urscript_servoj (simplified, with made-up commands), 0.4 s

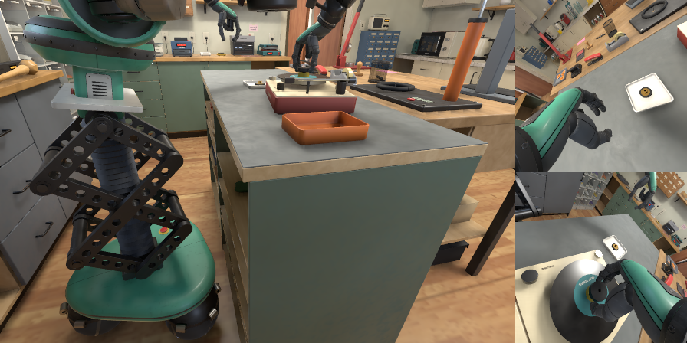R joints 103 37 -90 65 126 -81 -71, 579 -143 967, 0 -1 -100, -14 99 -1, 39, tips 15 19 124, 24 74 126, 7 73 126, -10 43 56, -22 42 51. L joints 86 76 -55 118 74 -83 40, 500 298 1048, -1 0 -100, -100 0 1, 35, tips 15 -22 124, 24 -72 125, 6 -72 125, -10 -40 66, -21 -39 60. Torso joints 213. Base. Camera 18 -861 1057, 42 78 -47, 88 -47 1
right: servoj([1.7936, 0.6449, -1.5667, 1.1419, 2.1938, -1.4114, -1.2408])
right: rq_move(151)
right: set_thumb([0.015, 0.019, 0.124])
right: set_index([0.024, 0.074, 0.126])
right: set_middle([0.007, 0.073, 0.126])
right: set_ring([-0.010, 0.043, 0.056])
right: set_little([-0.022, 0.042, 0.051])
left: servoj([1.4997, 1.3212, -0.9593, 2.0585, 1.2910, -1.4499, 0.6929])
left: rq_move(162)
left: set_thumb([0.015, -0.022, 0.124])
left: set_index([0.024, -0.072, 0.125])
left: set_middle([0.006, -0.072, 0.125])
left: set_ring([-0.010, -0.040, 0.066])
left: set_little([-0.021, -0.039, 0.060])
set_torso([0.213])
set_base([0.000, 0.000, 0.0000])

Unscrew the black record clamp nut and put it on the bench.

right: servoj([1.9284, 0.8900, -1.7402, 1.6198, 1.8307, -0.9204, -0.2166])
right: rq_move(114)
right: set_thumb([0.015, 0.013, 0.124])
right: set_index([0.024, 0.081, 0.125])
right: set_middle([0.007, 0.081, 0.125])
right: set_ring([-0.010, 0.040, 0.064])
right: set_little([-0.022, 0.039, 0.056])
left: servoj([1.4976, 1.3211, -0.9609, 2.0577, 1.2891, -1.4474, 0.6925])
left: set_index([0.024, -0.071, 0.125])
left: set_ring([-0.010, -0.040, 0.067])
set_torso([0.214])
set_base([0.000, 0.000, -0.0003])
